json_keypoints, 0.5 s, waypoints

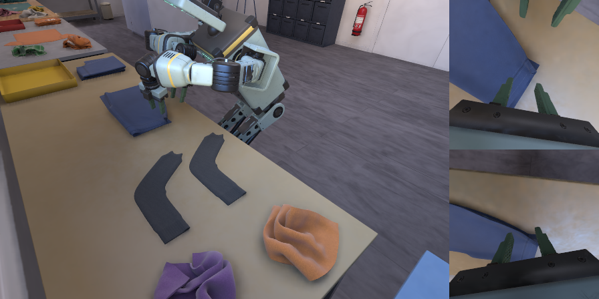R 409 128 84, 30 1 -95, -49 86 -14, 45. L 520 195 86, -8 -20 -98, -50 85 -14, 45. Base. Camera 703 1204 626, -36 -71 -61, -89 45 0
{"right": {"points": [373.2, 126.3, 198.6, 425.0, 100.3, 88.7, 393.5, 155.9, 79.6]}, "left": {"points": [529.0, 219.3, 203.5, 503.3, 222.8, 81.9, 535.9, 167.2, 90.8]}, "base": [0.0, 0.0, 0.000]}

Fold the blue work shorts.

{"right": {"points": [373.0, 126.5, 198.6, 424.8, 100.4, 88.7, 393.2, 156.0, 79.6]}, "left": {"points": [528.8, 219.5, 203.6, 503.1, 222.9, 82.0, 535.7, 167.3, 90.9]}, "base": [20.5, 82.3, -0.127]}
